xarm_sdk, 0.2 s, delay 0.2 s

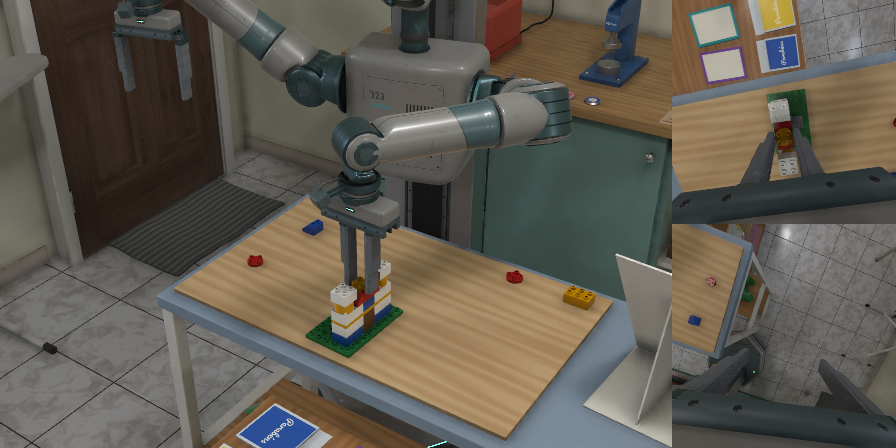R 420 -432 270, 0 0 -100, 0 -100 0, 128. L 699 137 111, 0 0 -100, -26 -97 0, 33. Base. Camera 1887 647 1009, -78 -36 -52, -41 91 -3
right.set_servo_cartesian([419.9, -432.2, 269.7, -179.9, 0.1, 0.0])
right.set_gripper_position(850)
left.set_servo_cartesian([698.8, 137.1, 110.6, -179.8, -0.2, -15.2])
left.set_gripper_position(219)
base.move(0.0, 0.0, 0.0)

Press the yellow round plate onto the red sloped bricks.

right.set_servo_cartesian([420.6, -432.1, 269.9, -179.9, 0.2, 0.0])
left.set_servo_cartesian([699.0, 137.7, 120.4, -180.0, 0.2, -15.2])
left.set_gripper_position(302)
base.move(-0.1, -0.1, 0.0)
